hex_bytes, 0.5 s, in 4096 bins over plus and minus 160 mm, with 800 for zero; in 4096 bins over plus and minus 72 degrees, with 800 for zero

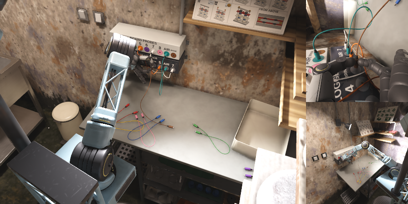R -22 999 1273, 90 40 -17, -38 92 13, 5, tips 0 -17 159, 30 114 166, 0 12 162, -30 115 164. Base. Camera 1239, -1 72 70, 100 2 0

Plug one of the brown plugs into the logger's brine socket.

7AA7F7822800800800FFF800800800800800800800800800800804808800800800
